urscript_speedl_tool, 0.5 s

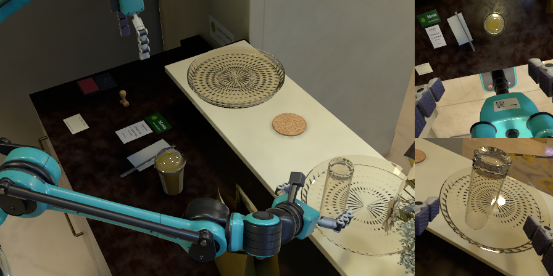R 221 829 701, 60 44 67, 75 0 -66, 116. L -211 670 1089, 0 100 0, 48 0 -88, 116. Camera 952, -3 67 74, 100 4 0

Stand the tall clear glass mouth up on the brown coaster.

speedl(in_tool([0.013, -0.003, 0.086, 0.00, 0.64, 0.00]), a=5) # right
rq_move(51) # right
speedl(in_tool([0.000, 0.000, 0.000, 0.00, 0.00, 0.00]), a=5) # left
rq_move(0) # left
